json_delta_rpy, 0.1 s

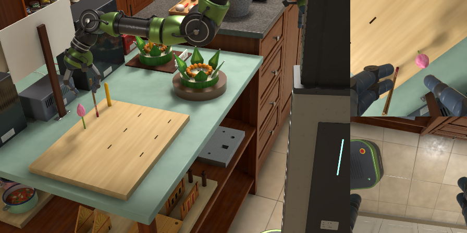R 563 71 188, 0 0 -100, 100 0 0, 126, tips 0 -75 146, 12 74 147, -12 74 147. L 101 787 171, 1 0 -100, -52 86 0, 40, tips 0 29 145, 12 -28 147, -12 -28 147. Base. Camera -1114 174 896, 81 21 -55, 20 -98 -7

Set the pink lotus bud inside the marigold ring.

{"left": {"position": {"x": -2.7, "y": 2.3, "z": -5.4}}}
